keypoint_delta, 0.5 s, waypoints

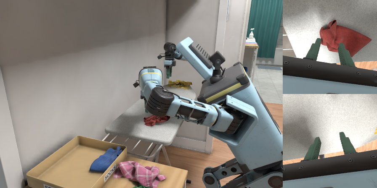R 202 425 1645, 0 100 0, 38 0 92, 49. L 45 494 1179, 1 100 4, 61 -4 79, 44. Base. Camera 1466, 0 33 95, 100 1 0

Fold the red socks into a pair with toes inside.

R500500500 L482551464518492509522504531 B500500500
